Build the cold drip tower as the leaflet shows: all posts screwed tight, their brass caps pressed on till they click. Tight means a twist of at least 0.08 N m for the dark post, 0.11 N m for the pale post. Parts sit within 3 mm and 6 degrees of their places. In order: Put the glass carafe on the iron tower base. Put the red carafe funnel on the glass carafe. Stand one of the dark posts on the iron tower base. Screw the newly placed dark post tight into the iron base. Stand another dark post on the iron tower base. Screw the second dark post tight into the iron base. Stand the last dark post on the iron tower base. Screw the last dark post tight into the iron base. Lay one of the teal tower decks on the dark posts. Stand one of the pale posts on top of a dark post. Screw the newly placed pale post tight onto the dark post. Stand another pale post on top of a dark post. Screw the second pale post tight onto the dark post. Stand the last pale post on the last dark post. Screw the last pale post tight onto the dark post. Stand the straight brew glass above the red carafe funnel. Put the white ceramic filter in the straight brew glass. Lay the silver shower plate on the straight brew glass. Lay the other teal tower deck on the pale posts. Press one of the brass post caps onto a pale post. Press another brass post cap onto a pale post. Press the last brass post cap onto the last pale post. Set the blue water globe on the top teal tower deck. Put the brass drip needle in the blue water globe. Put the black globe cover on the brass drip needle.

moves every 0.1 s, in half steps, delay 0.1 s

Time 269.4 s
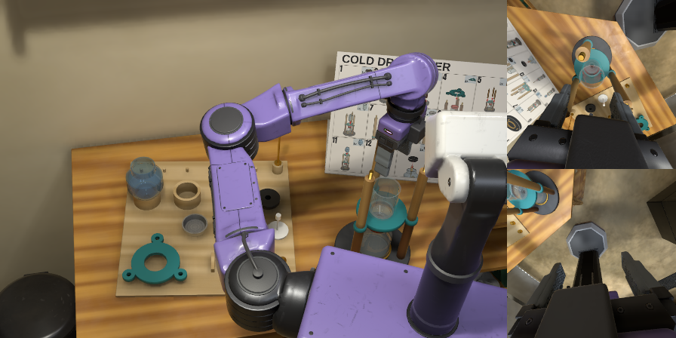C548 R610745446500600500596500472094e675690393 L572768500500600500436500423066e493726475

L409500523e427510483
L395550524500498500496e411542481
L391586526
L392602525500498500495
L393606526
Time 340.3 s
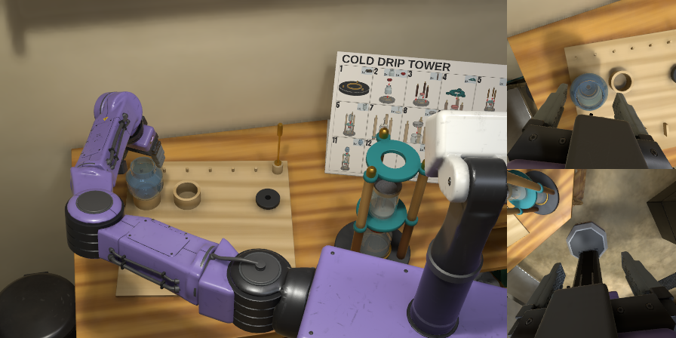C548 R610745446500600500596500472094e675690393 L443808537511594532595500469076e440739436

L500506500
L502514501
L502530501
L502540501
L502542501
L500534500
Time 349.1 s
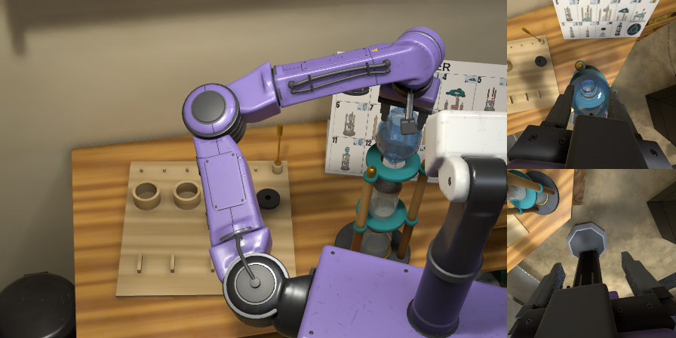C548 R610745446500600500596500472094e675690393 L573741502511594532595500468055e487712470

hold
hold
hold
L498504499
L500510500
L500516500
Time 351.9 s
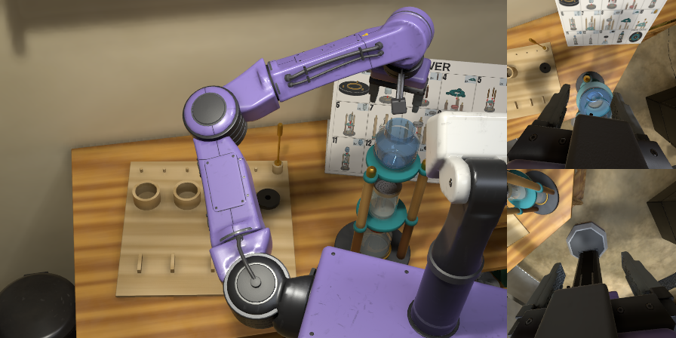C548 R610745445500600500596500472094e675690393 L570738511511594532595500468068e487713471

L452594610502500501490
L449596605e483570509
L441598601503498500497
L433600595
L426602592503498500496
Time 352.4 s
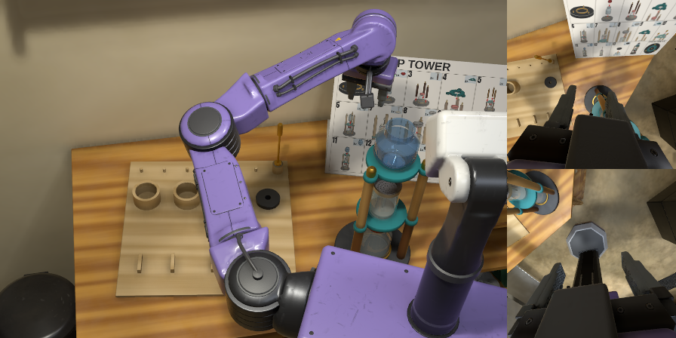C548 R610745446500600500596500472094e675690393 L560756533511594532595500468050e485725473

L418602586e474556497
L413600579502500501497e471554492
L406598571e467552490
L403598566501500498496e465548486
L399598561e467542487
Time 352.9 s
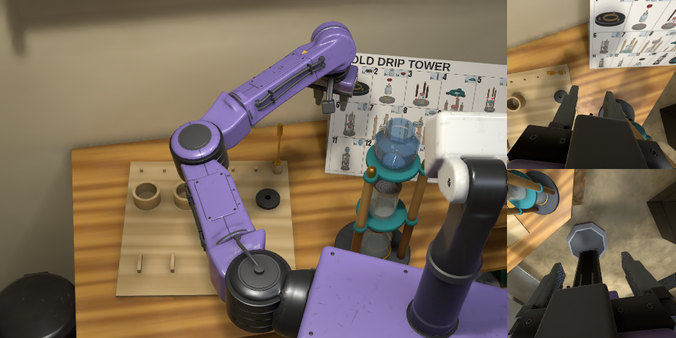C548 R610745446500600500596500472094e675690393 L544775549510594532595500468039e480735473

L396596558501500498497e471538488
L400590554e477538487
L407582547502500501496
L428564537
L448548525
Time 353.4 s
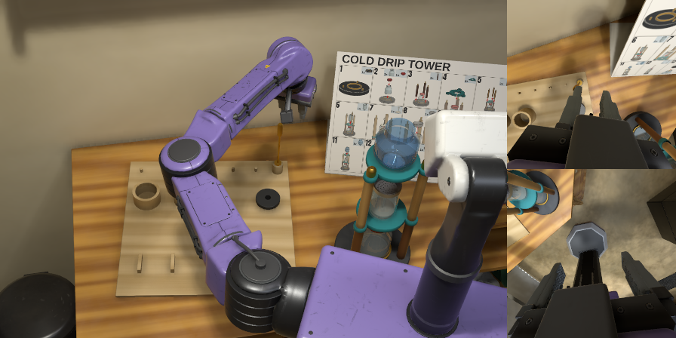C548 R610745446500600500596500472094e675690393 L528791558511594532595499468032e475743470

L471526515
hold
L495504503
hold
hold
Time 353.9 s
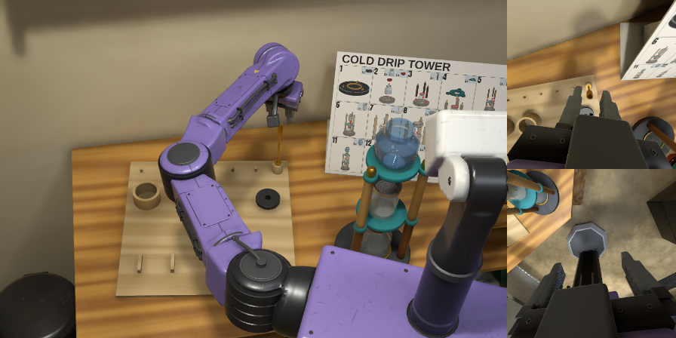C548 R610745446500600500596500472094e675690393 L521797562511594532595500468032e475745470

hold
L501510498
L501520498
L501540498
L501556498
L501558498
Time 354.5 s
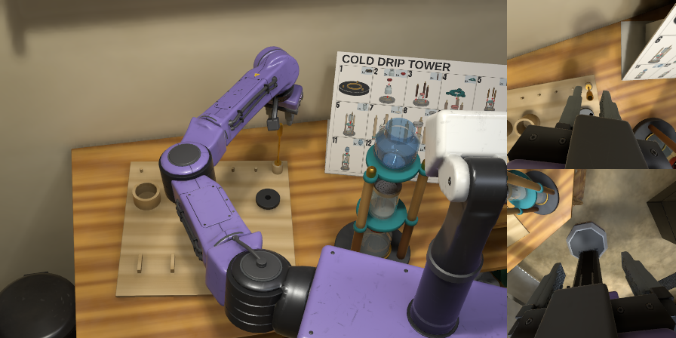C548 R610745446500600500596500472094e675690393 L521799562511594533595500468032e475746470

L500548500e504522498
L500530500
hold
hold
hold
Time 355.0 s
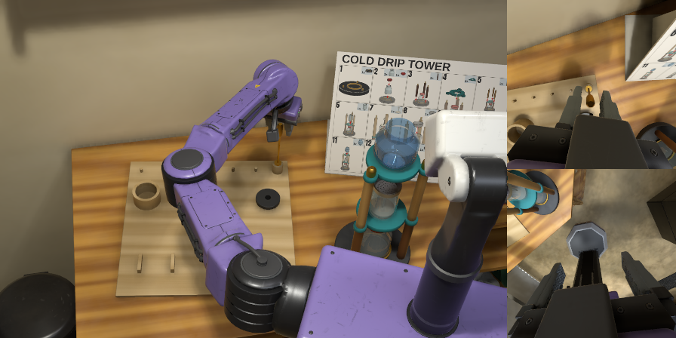C548 R610745446500600500596500472094e675690393 L521808562511594533595500468032e476749470

hold
L500500500498500499476
hold
hold
hold
hold
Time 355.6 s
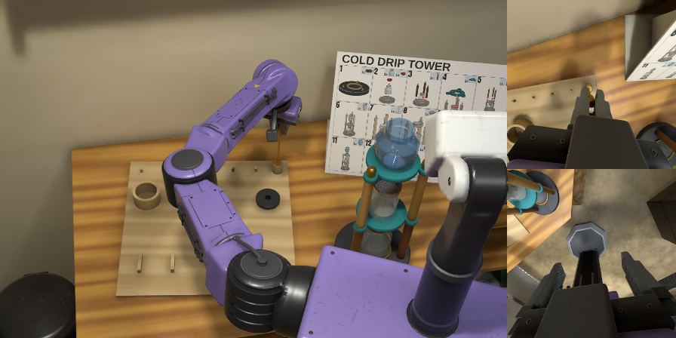C548 R610745446500600500596500472094e675690393 L521808562511594532595500468012e476749470

hold
L501486498
L500470500
L500440500
L498412499
L500380497e493458502
L501360496e494452501
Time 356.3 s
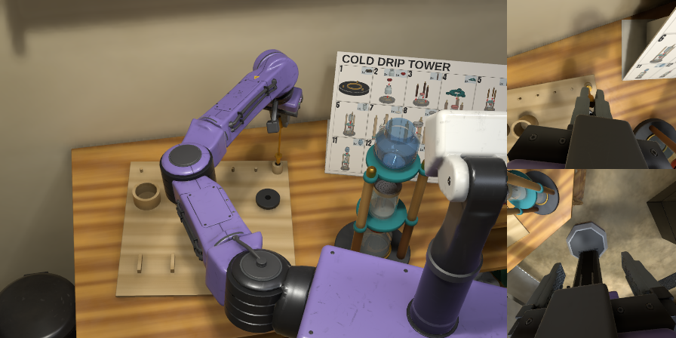C548 R610745446500600500596500472094e675690393 L521800562511594532595500468012e475747470

L509348489e497450500
L519346479e502446501
L534348463e498446496
L545356449500500500500e498446496
L557366433e498448496
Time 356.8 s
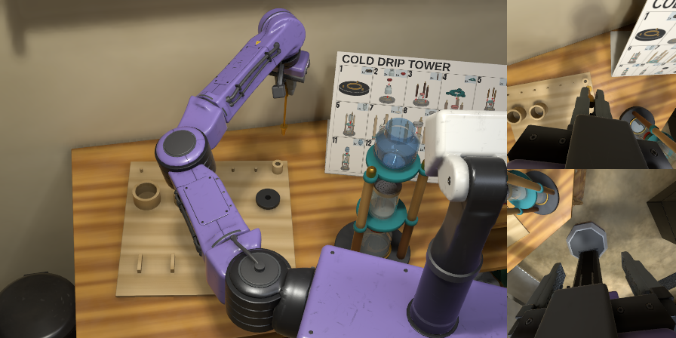C548 R610745446500600500596500472094e675690393 L523775559511594532595499468012e474737470

L566376422e499450494
L572384414e504446495
L577388411e512446497
L579390409e518446499
L579390409
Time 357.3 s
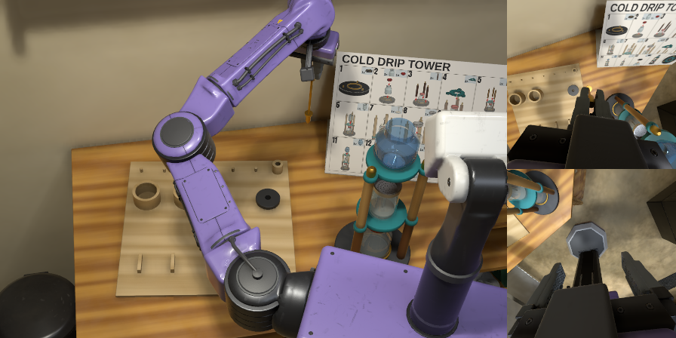C548 R610746446500600500596500472094e675690393 L536749544511594533595499468012e474727469

L579390409
L579390409
L579390409e542426492
L579388409e547424489
L579388409e552422485
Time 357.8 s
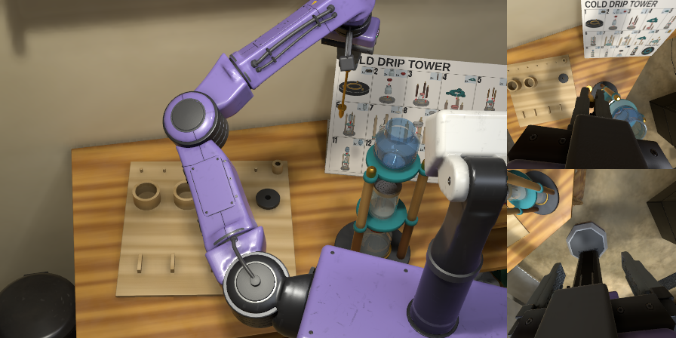C548 R610745446500600500596500472094e675690393 L551729527511594532595499468012e480715469

L579388409e557418479
L579390409e562418472
L576394409e563420468
L573420413
L567450420
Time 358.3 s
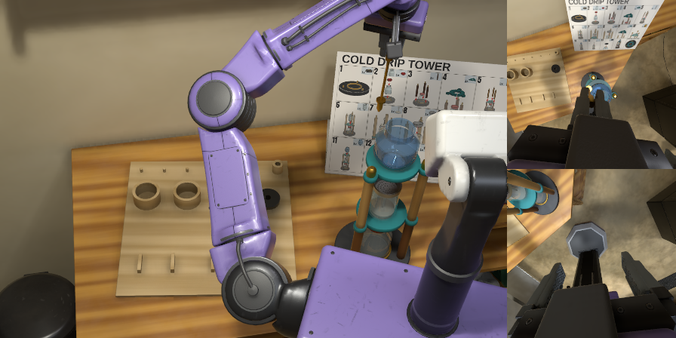C548 R610746446500600500596500472094e675690393 L564710512511594532595500468012e491700465

L550490443
L529514467
L511520486
L502516497500502500500
hold
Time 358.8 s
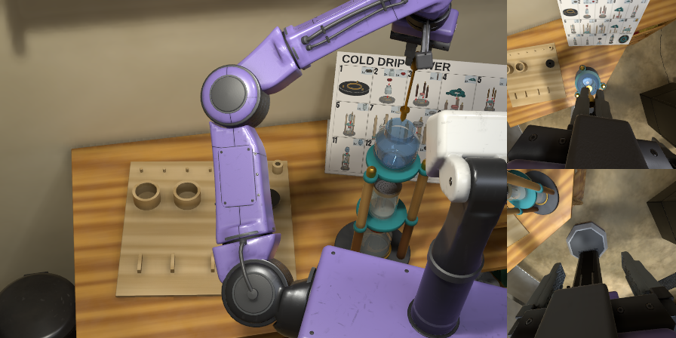C548 R610745446500600500596500472094e675690393 L573706502511594532595500468012e496694462

hold
hold
hold
L500508500
L498520499
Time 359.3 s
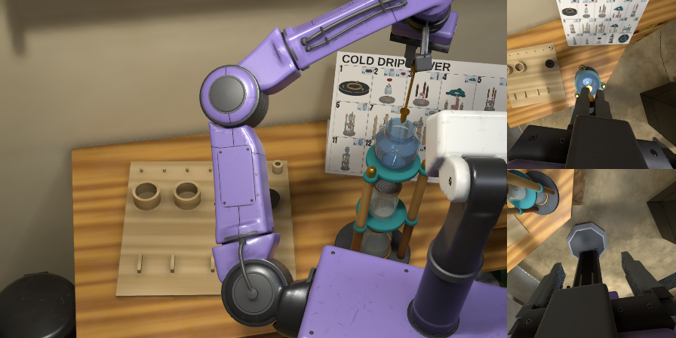C548 R610745446500600500596500472094e675690393 L573707501511594532595500468012e495694462

L500542500e486526515
L500562500e481536521
L501582498e476546524
L500594500e473550525
L500602500e473552522
